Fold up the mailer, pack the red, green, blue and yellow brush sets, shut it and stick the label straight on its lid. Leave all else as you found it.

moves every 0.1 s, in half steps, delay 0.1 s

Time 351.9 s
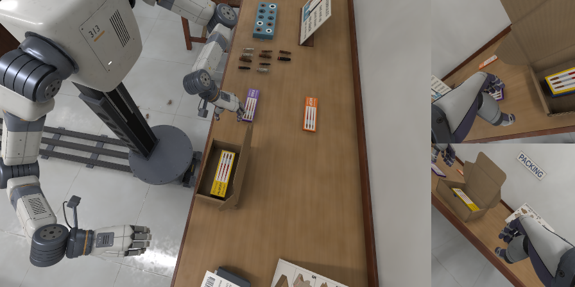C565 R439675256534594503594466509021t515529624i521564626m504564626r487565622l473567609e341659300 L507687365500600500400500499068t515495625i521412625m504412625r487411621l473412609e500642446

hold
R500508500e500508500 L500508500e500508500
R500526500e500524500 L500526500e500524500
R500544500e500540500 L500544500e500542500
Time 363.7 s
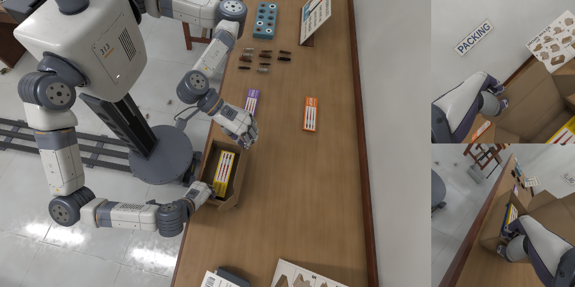C565 R483704290529596497532493594004t515534624i524552625m505554625r488556621l474554608e386669276 L516649319533593481420538546000t516456621i521442624m504444623r487443621l473442609e508621418

Lt503478488i499517493m500505498r500501500l500501500
Li499518493m500506498
L503500497496500493500t502478489r500502500l500502500
L504502499489500481500i500519493m501506498
L504508499482500470500
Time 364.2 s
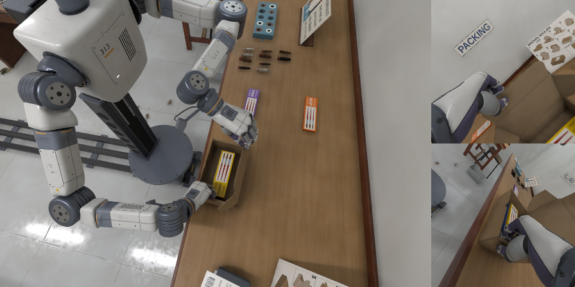C565 R483704290529596497532493594004t515534624i524552625m505554625r488556621l474554608e386669276 L517649319534592481420539545000t516455621i520442625m504445623r487445621l473443609e508621418

Rt507532485i496482491r500494497l499500500 L503512500481500466500t502477488i499520492m501507497r500502500l500502500e502514511
L498516501480500465500
Ri497482491l499502501 L497520503480500465500
Ri499484493l500501501 L495526504480500465500i497521491m500508497
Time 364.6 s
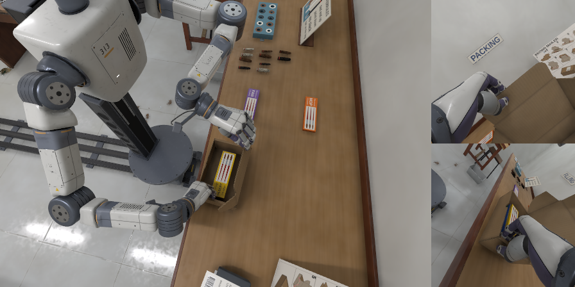C565 R483704290529596497532493594004t515534624i520552625m505554625r488555620l473554608e386669276 L517650319552580470430560539000t517455621i523442625m505445624r487447621l473445610e508624420

L495530504480500465500i497521490m500508496r501505498l501502499
L493536501481500463500e492532494
Ri497482490l500499500 L492540499481502463500e488532486
L493546498483502465500e487534485
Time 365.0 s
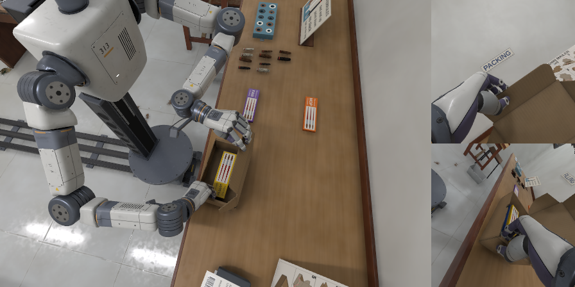C565 R483704290529596497532493594004t516535624i523553625m505554625r488555620l473555609e386669276 L516652320570560460447580529000t521455621i530443625m504446624r488448621l473445609e507630419

L493550498481500466500t496476488i490522489l501502499e483548486
L495552497481500466500e477564488
L496550498481500466500e472574495
L501550502481500466500i498519491m501510495r501507497l503501500e469576498
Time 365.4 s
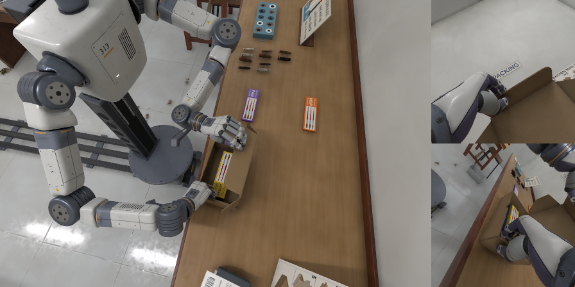C565 R483704290529596497532493594004t516535623i523553625m505554625r488555620l473555609e386669276 L514657320581536454469593518000t517455622i521443625m504444624r487445622l473445609e504637416

L504550502480500465500e463576497
L503538500t500487494i502509497m500505498r501504498l501500500e470562505
L498512501498498501500t500499499i503501500m499500500r500501500l498500500e484540519
L495488504510498521500t500501499i502497500m500498500r500499500l498498500e502516527
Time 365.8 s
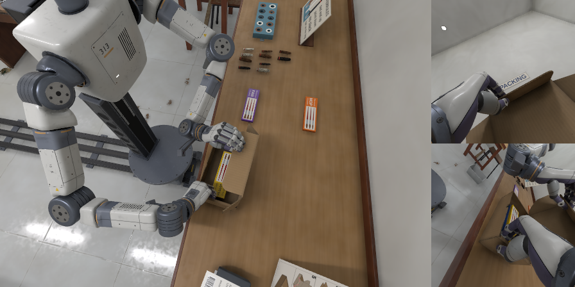C565 R483704290529596497532493594004t516535623i523553625m505554625r488555620l473555609e386669276 L513663320586512450490599507000t516457623i516444624m504444624r487444622l474446609e498651416

L493476504515500529500i501497500r500499500
L491476502516500528500m500499500l500498500
L491478502512500524500t500502500i501498500m500498500r500498500l500497500
L491482502511500519500t499509501i501494500m500494500r500495499l500492500
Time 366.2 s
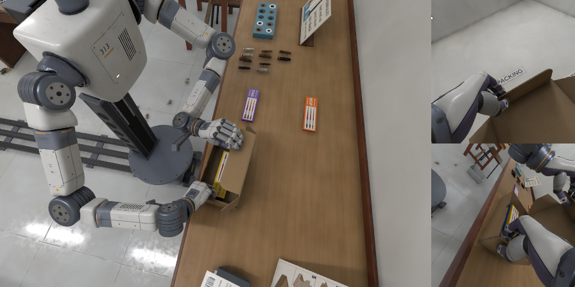C565 R483704290529596497532493594004t516535623i523553625m505554625r488555620l473555609e386669276 L511660321583528452476596514002t516458622i519440624m504441624r487443623l473444609e499651421

L493482501510500518500t499510502i502493501m500493501r501493499l499491500
L492482499510500518500t499511502i502491501m500493501r501491499l500492500
L492482499509500516500m500497501r500495500l500494500
L486478502509500516500t500506501i500497500m500498500r500496500l500495500
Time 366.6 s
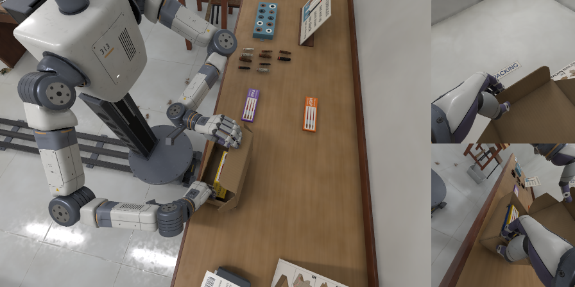C565 R483704290529596497532493594004t516535623i523553625m505554625r488555620l473555609e386669276 L509657321579542455464591521020t515468624i521432625m504434625r488435621l472434609e501650422

L476474505510500518500i499502500e505484493
L464468507510500518500t500503500i499502500m500498500r500498500l500498500e504482486
R502510499500500500500 L455464510510500518500t500502500i500501500
L460470508509500513500
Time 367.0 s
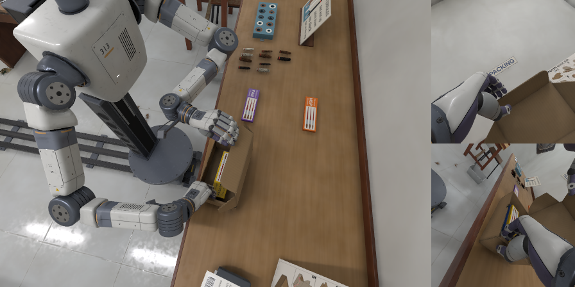C565 R483704290528596497532493594004t516535623i523553625m505554625r488555620l473555609e386669276 L504652322574553458454585526027t515474624i521431625m504432625r487431622l472429609e501647420

L480482504
hold
hold
L502502499
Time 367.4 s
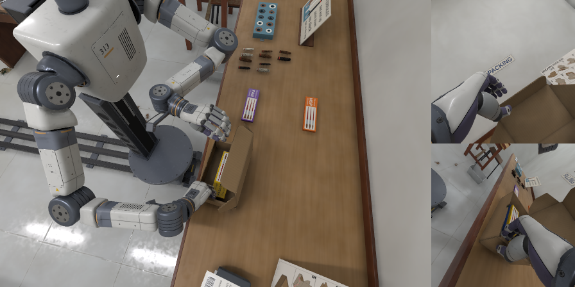C565 R483704290529596497532493595004t516535623i523553625m505554625r488555620l473555609e386669276 L499648324570559460449581529029t515475624i521431625m504431625r487431622l472429609e501646418

Rt504524491i497486494m500494498r501496498 L501504502t500501500r500499500l500499500
R502506499t501509497i499495498m500498499r500499499 L506508516502504506500
R502504499t500499500i501501500m500501500r500501500l500501500 L514514535504510510500t500502500i500499500m500499500r500499500l500498500
R502502499t501497500i502502500m500503500r500502500l500503500 L519516547505512512500r500499500e522496574
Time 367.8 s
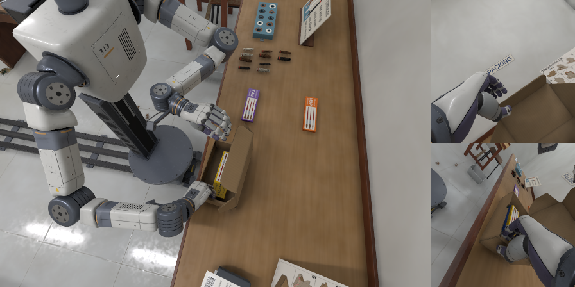C565 R483704290529596497532493595005t515534624i522554625m505555625r488556620l473555609e386669276 L499649326569560459448580531030t515476624i521431625m504431625r487430622l472428609e501647419

R502498499t501499500i501500500m500501500r500501500l500502500 L519518552505514512500t500502500i500498500m500498500r500499500l500498500e521490580
R502496499t500498500i500502500m500502500r500502500l500503500 L516516549506514513500r500499500
R500492500t500494500i500508500m500507500r500507500l500507500 L515518551506514513500m500498500r500498500
R500492500t500495501i500510500m500507500r500506501l500507500 L516516549505512512500t500501500i500499500r500499500l500499500
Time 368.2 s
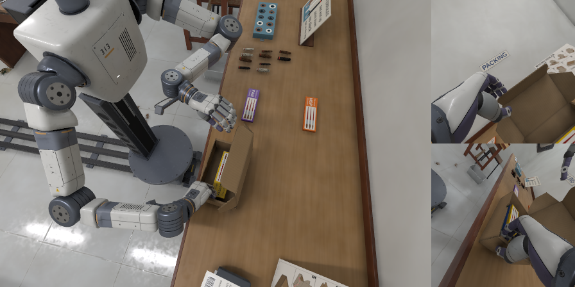C565 R483704290528596497532493594011t516531624i523556625m505558625r488558620l473558609e386669276 L502652335559567456445574538034t515477624i521429625m504429625r487429622l472426609e505646434

R500488500i499509500m500508500r500507501l500508500 L516518552505512512500t500502500i500499500r500499500l500499500
R500466500t499498500i498505500m499505500r500505501l499507500 L518518551506514513500i500499500r500499500e504480587
R500440497t499497500i498505500m499506500r500506500l499508500 L516518552506514513500i500498500m500499500l500498500e502474588
R497432484510506499500 L518516551506514513500i500499500r500499500e496472588
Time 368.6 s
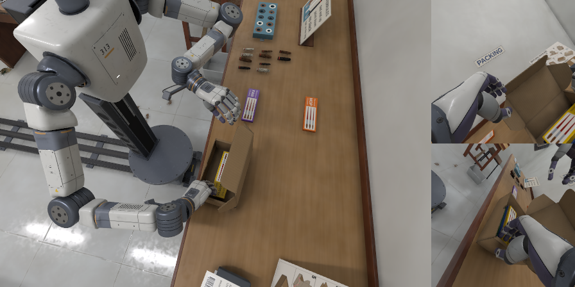C565 R483699290528596497532493594025t515526624i522567625m504567625r488567621l473568609e386668275 L505656345550573454443568546036t515479624i521428625m504428626r487427622l472425609e506644450

R491442468521510497500t500497500i500503500m500504500r500504500l500504500 L516518549505514512500t500501500i500498500m500498500r500498500e490476583
R486460454533514495500m500502500 L517516544505514512500i500499500e489472579
R484474445537516494500t500497500i500502500m500502500r500503500l500502500 L520518538506512513500t500502500i500498500m500498500r500498500l500498500
R484482442539518493500 L523518536506512513500i500499500
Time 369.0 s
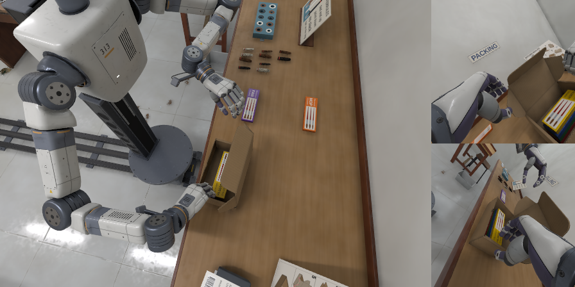C565 R482688284531595510538478590032t515523624i521570625m504571625r488571621l472573609e385665273 L508659354539579452442562553039t514480624i521426625m504426626r487425622l472424609e505639467

R486486444539520493500t500497500i500503500m500502500r500502500l500502500 L526518533506514513500t501502500i500498500m500498500r500498500l500498500
R486486444539520493500l500502500 L529518525505514512500i500499500
R488484444539520496500t500497500i500503500m500503500r500502500l500503500 L532516512505514512500t500502500i500498500m500498500r500498500l500498500
R493484443537520497500 L534516505506514513500t500502500
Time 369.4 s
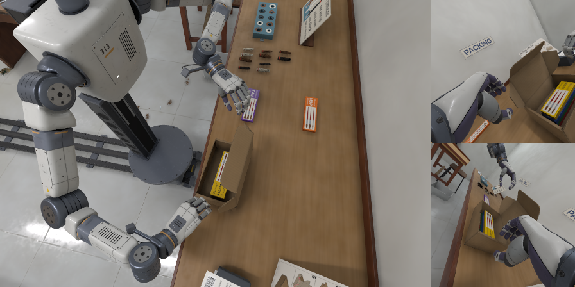C565 R479685274538588529547454575038t515520624i521573625m504573625r488574621l472576609e382667274 L512663360528583452442555561043t515482624i521424626m503424626r487423622l472422609e502634479

R504482444535522501500t500496500i500503500m500504500r500504500l500504500 L535516501506514513500t500503500i500498500m501498500r500498500l500498500
R528476450528526511500 L540518494506512513500
R551470458520528520500t500496500i500504500m500504500r500504500l500504500 L544518486505512515500t500503500i500498500m500498500r500498500l500498500
R572468467509526529500 L545516479503514513500e517462477
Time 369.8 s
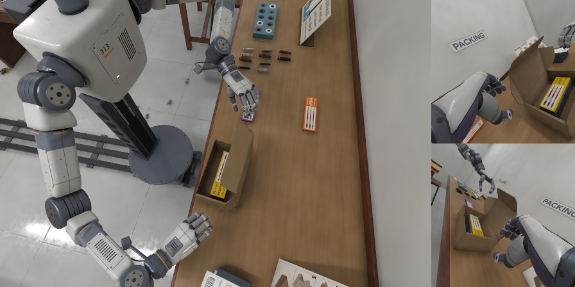C565 R482681264541581542559442556045t515517624i521577625m504577625r488578621l472580609e384667274 L519666359517587454443547568048t515484624i521422625m504422626r487421622l472419609e502629482

R583468473503524534500t500496500i500504500m500503500r500504500l500503500 L544516478505514512500t500502500i500497500m500498500r500498500l500497500e519458473
R587466478500524537500 L546516476505514512500
R586468486499524535500i500503500m500502500r500503500l500502500 L544516475506514513500t500502500i500497500m500497500r500497500l500498500
R578476523498518528500 L544516475506512513500t500502500
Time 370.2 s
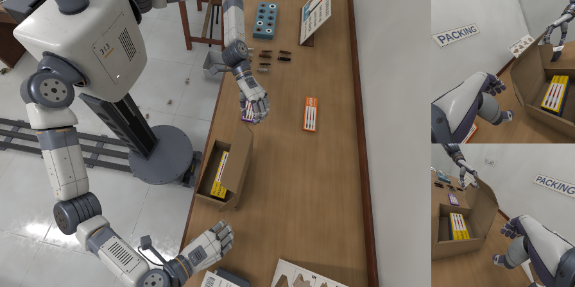C565 R497675259528588539579456543053t514513624i521581625m504581625r488582621l472583609e397660270 L527670355505589455446540574052t515487624i521419625m504420626r487419622l472416609e506621477

R567484556499512520500i500501500 L543512476505512512500
R540492553 L529508485
R517496525500504503500
hold
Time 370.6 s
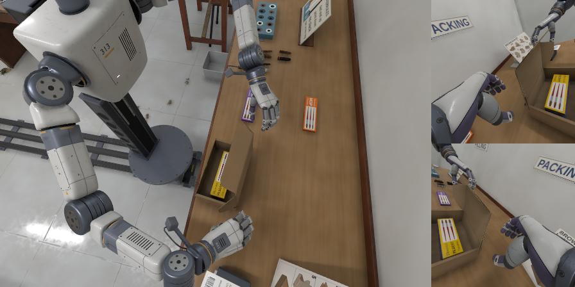C565 R507672266520591537587466537055t515512624i521582625m504582625r488583621l472584609e407657270 L534672351496591458449535579056t515488624i521418625m504418626r487417622l472416609e509610468

hold
hold
hold
R507500523 L490500477
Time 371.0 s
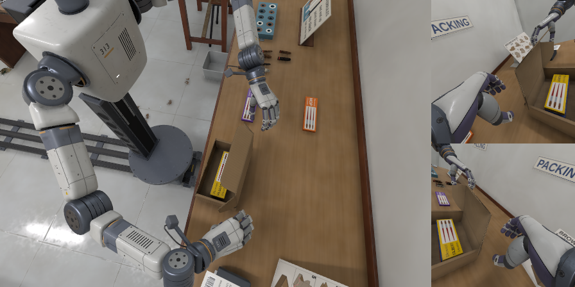C565 R507672266520591536587466536055t515512624i521582625m504582625r488583621l472584609e407657270 L534672351496591458449535579056t515488624i521418625m504418626r487417622l472416609e509610468

R511500549 L481500453
R507500566 L470500441
R498502565 L466502445
R488504563 L455504451
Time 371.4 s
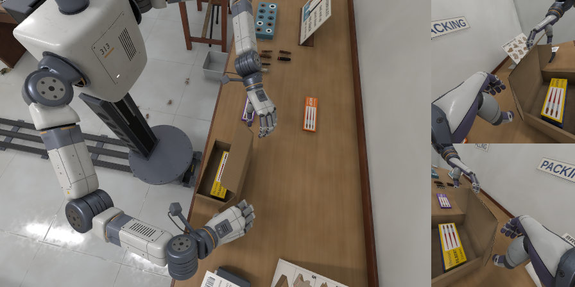C565 R509672275520591536587466536055t515512624i521582625m504582625r488583621l472584609e406659271 L530672343496591458449534579056t515488624i521418625m504418626r487417622l472416609e511614463

R481506564t501499500 L448506458
R479512561 L448512461500500500500e502532469
R477522556 L449522465
R470538542 L452538481t502498500i500501500
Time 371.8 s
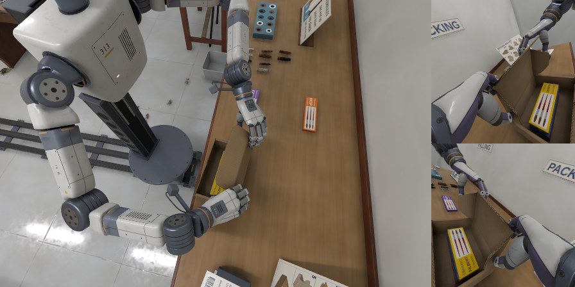C565 R505674287521591536587466536057t513509624i521582625m504582625r488583621l472584609e401663273 L521674335496591458449534579058t514490624i521417625m504418626r487417622l472416609e511621457

R461552526t503502501i500501501m500501500r500501500l500501500 L452552502t502498500i500499500m500499500r500499500l500499500
R455562510 L458562518i500499500
R457560503m500501500 L463560524
R472542501i500499500 L476542518t503499501i500502500
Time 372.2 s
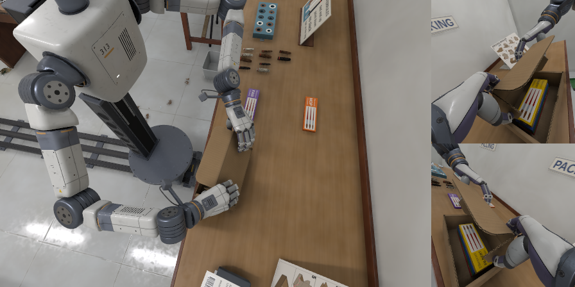C565 R498683291520591536587466536058t514510625i521585626m504582625r488583621l472585609e392667275 L512683335496591458449534579059t514490624i521415625m504417626r487417622l472415609e510631456

R487518500i500502500r500497500l500497500
Rt501506500i500499500m500498500r500496500l500496500
Rt501507500i500497500 L502504499t502499500i500501500m500501500r500503500l501503500
Rt500506499 Lt501495499i500503500m500502499r500505500l501505500
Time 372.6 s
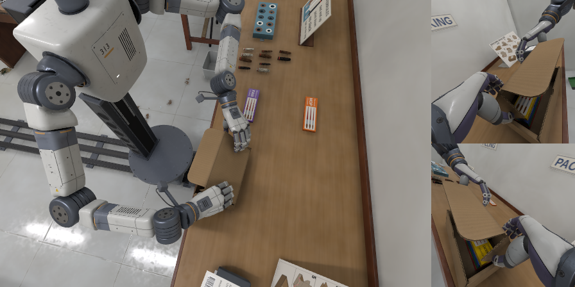C565 R495687291521591536587466536058t515511625i521586626m504582625r488580621l472582609e387668276 L510687337496591458449535579060t515490625i521415625m504417626r487417622l472415609e508636458

Rt500506499i500496499m500499499r500499500 Lt500493499i500504500
Rm500498499r500498500l500499500 Li500505500m500502500
R497506503t501506500i500495500m500498500l500498500 L497506500t501494500m500502500r500502500l500502500
R491512505m500497500r500497500l500497500 L489512502t501495500
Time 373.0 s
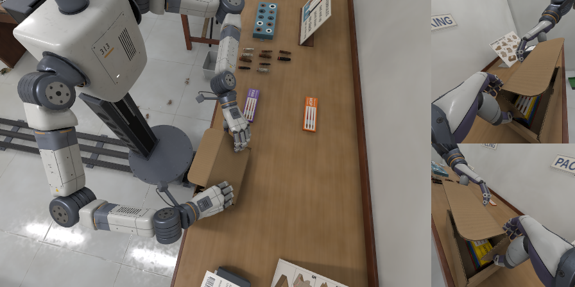C565 R495687291521591536587466536054t514513624i521586625m504580625r488579621l472581609e387668276 L510687337496590458449535579056t514488624i521415625m504419625r487421622l473420609e508636458

R488514508t501504500m500498500 L487514503t501497500
R491510505t502502500i500497500 L491510502t502499500i499503500m500500501
Rm500499500 Lt502500500
Rt503501500i499499500 Lt502500500i499501500
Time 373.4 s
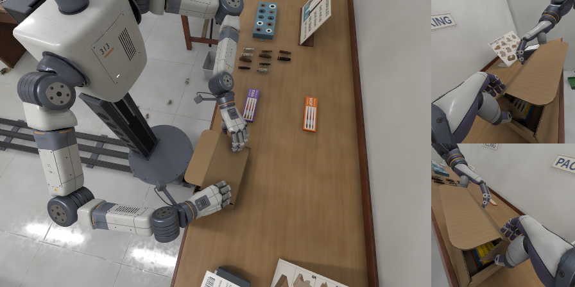C565 R494688292521591536587465536052t513514624i521584625m504579625r488576621l472578609e385669276 L508688338496590458449535579055t513487624i521416625m504419625r487422622l473421609e507638459

Rt503500500 Lt503501500m500500499
Li500501500
L499502498t502500500
Rt502501500 L497492503502498499500
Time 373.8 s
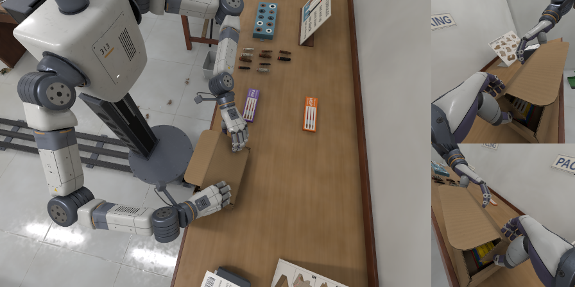C565 R494689292521591536587466536053t514513624i521584625m504579625r488576621l472578609e385669276 L508689338496591458449535579056t514488624i521416625m504419625r487422622l473421609e507638459

L492460518500490494500t500499500i500501500e502486514
L486422530501480489500t500501500i500498500m500498500r500498500l500498500e503476521
Rt501500500 L476394531501470483500t500501500i500499500e507474508
L465392517503464482500i500501500m500498500r500494500l500496500e512478474
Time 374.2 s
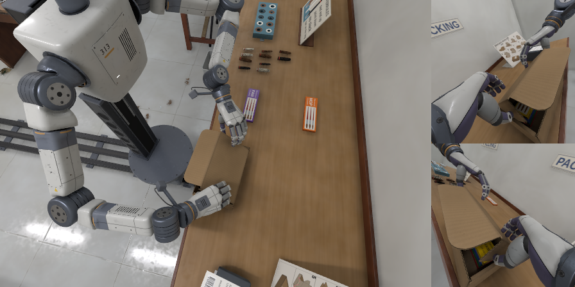C565 R494689292520591536587466536054t514513624i521584625m504579625r488576621l472578609e385669276 L506679341504591458444537575057t514489624i521415625m504418625r487422622l473420609e508636461

Rm500500501 L453412488501462480500t501501500l500496500e514492422
L446436456503462479500i500501500l500496500e510504367
L440464425503462479500l500497500e496516324
L433482404503462479500e474518295
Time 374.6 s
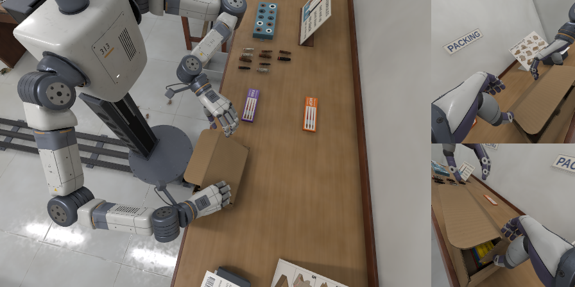C565 R494689292520591536587466536054t514512624i521584625m504580626r488576621l472578609e385669276 L498664338525589463433544560058t514490624i521417625m504417625r487416622l473415609e510634449

Rm500499499 L428494393501462480500e449520291
R505500496499498498500i501500500 L431502399501464480500e428534316
R516496478492492497500t500501500i501500500m500499500 L455528436e433560394
R532490464483484496500t501503500i500499500 L479552473500490494500e451578468
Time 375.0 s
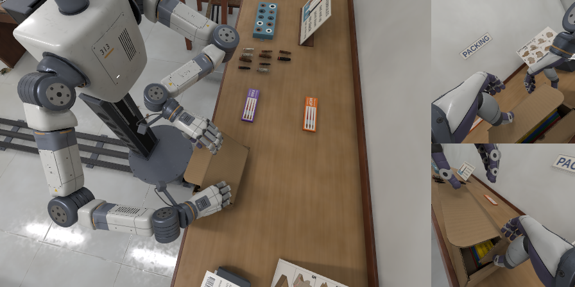C565 R494689292520591536586466538055t514512624i521585625m504579625r488576621l472578609e386669276 L486663320544585472427552544058t515490624i521417625m504417625r487416622l473414609e502638412

R551488464476478494500t501507500i499496500m500499500 L500544500e477556507
R563490475472474492500t501509499i499495500m500498499r500503500l500503500 Le491526508
R564496485474472494500t501510499i500494500
R561502497479468500500t500496500i500497500m500501500
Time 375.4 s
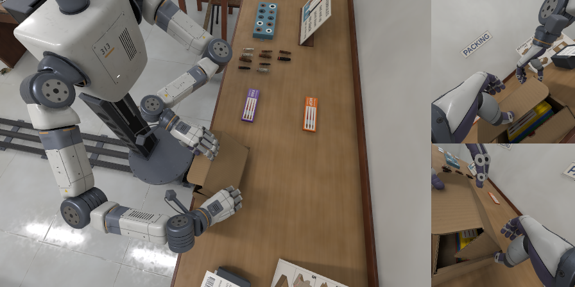C565 R504687285520595525578470555044t515520624i521581625m504578625r488578621l472580609e397666274 L485669318546585473426553542057t515489624i521417625m504417625r487416622l473414609e495649408

R558506516485466505500 L502502499
R556512531492464509500 Lt500502500
R551516541496462514500
R548516543497462515500 Lt500502501
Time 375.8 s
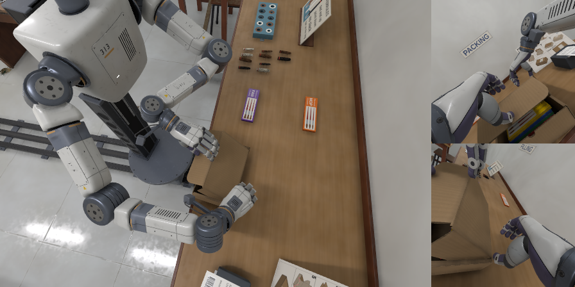C565 R514689288511597520564477574048t515515624i521578625m504579625r488579621l472581609e416661277 L485669318546585473426553542058t515490624i521417625m504417625r487416622l473414609e495649408

R546518545499462514500
R543526547499464514500
R529542552496472511500
R513554552495482507500
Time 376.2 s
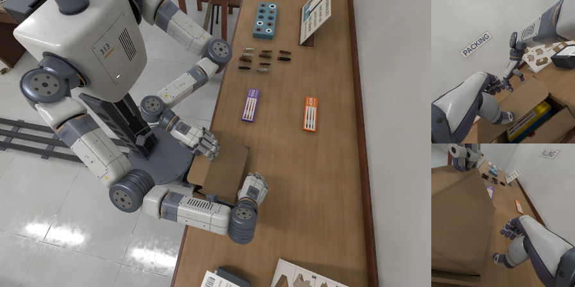C565 R522693297496598521546483587049t515515624i521578625m504579625r488579621l472581609e437654285 L485669318546585473426553542058t515490625i521417625m504417625r487416622l473414609e495649408

R493552543497490503500
R484536530498496501500 L497504500
R485520516 L497520500498500494500t499501499e491524508
R494508505500500500500 L498538501494500490500e481544514
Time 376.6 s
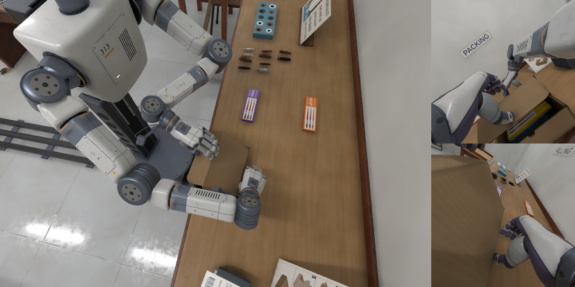C565 R521702305493598518540486591049t515515624i521578625m504579625r488579621l472581609e440656290 L485670318546585473426553542058t515490625i521417625m504417625r487416622l473414609e495649408

L503550500495500491500
L509548498t500502500
L520542493503500503500
L526536491505500509500t500501500
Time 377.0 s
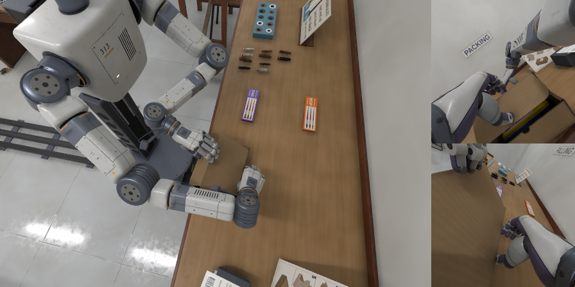C565 R521702305493598518540486591049t515515624i521578625m504579625r488579621l472581609e439657290 L486678318550582471429557541059t515491624i521417625m504417625r487416622l473414609e492656410

L523522493505500509500
Lt500499500
Lt500498500
Rt501500501 Lt499497500
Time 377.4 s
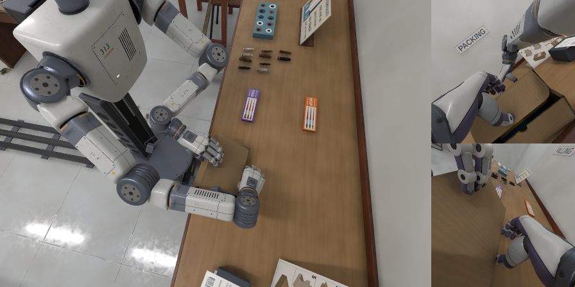C565 R521702305493598518540486591049t515515624i521578625m504579625r488579621l472581609e439657290 L489681317545585474426552542061t515493624i521417625m504417625r487416622l473414609e492657412

hold
L510506496502500506500t499496500
L522512492510500518500
Rt501500500 L532516488517500525500t499495500
L535516486518500530500t499495501e509486498
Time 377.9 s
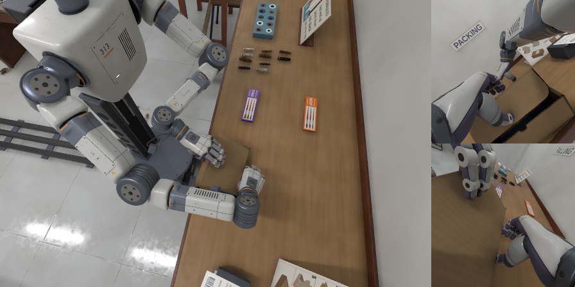C565 R521702305493598518540486591049t514515625i521578625m504579625r488579621l472581609e439657290 L491683316539589477423545544061t515492624i521417625m504417625r487416622l473414609e493657412

L529518488516500528500
Rt502500499i501501500 L518524493514500525500
L502532499508500512500t500495500
L488540505498500494500t500497500i500498500m500497501r500497500l500499500
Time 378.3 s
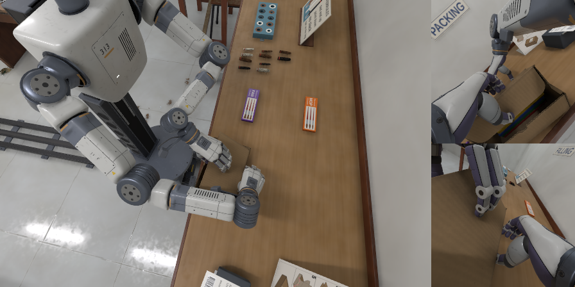C565 R521702305493598518540486591049t514515624i521579625m504579625r488579621l472581609e439657290 L494687315522597487416526548060t515491625i521416625m504417625r487416622l473414609e493655411

Rt503500500 L482536507492502488500i500498500l500498500
L484526506497502497500t500498500i500498501m500497501r500497500l500497500
L488516505504500507500t500499500i500498501m500498500r500497500l500499500
L490514504509500513500t500499500i500498501m501498500r500497500l500498499
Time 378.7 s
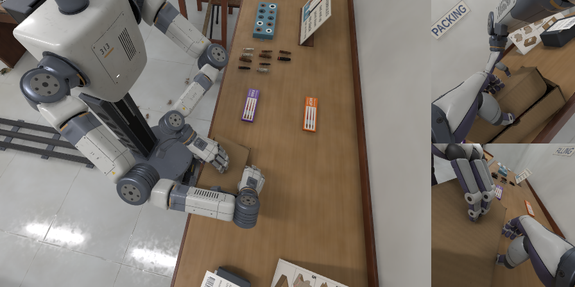C565 R521702305493598518540486591049t514515624i521579625m504579625r488579621l472581609e439657290 L492691316526595484418531548068t515494625i521411625m504411625r487413622l472411609e492658412

R500500500 L488518505510500518500t499500500i501498500m501498500r500496500l500497499
Rt503500501 L487520503513500521500t499502500i501498500m501498500l500496499
L485526505514500522500t500505500i501497500m500497500r500496500l500496499e496502495
L484532503515500524500t500505500e495502494
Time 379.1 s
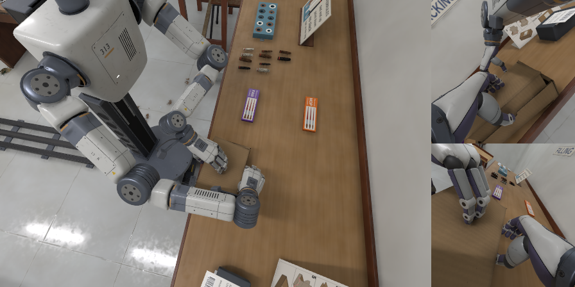C565 R521702305493598518540486591049t515514624i521579625m504579625r488579621l472581609e439657290 L489694317516598490415519549074t515495625i521407626m504406625r487409622l472407608e491659412

L487528503511502519500
L491518502m500502501
L496508501502500506500i499501500m501505501
L496506501m501506501
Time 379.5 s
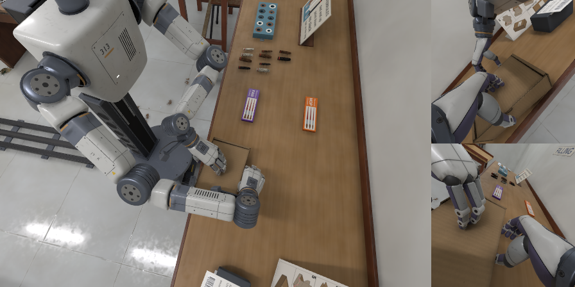C565 R521702305493598518540486591050t516514625i521579625m504579625r488579621l472581609e439657290 L487697318507600496414509550081t515499625i522406626m504402625r487407622l472406607e490659411

Lm501508501
Rt502501499 Li500501500m500509501
Lm500510501
R502494493500502500500t500502499i500499500r500499500l500499500 L496500501m500511500
R507472468502508496500t500506500i499497500m500499500 L496474501e520468493
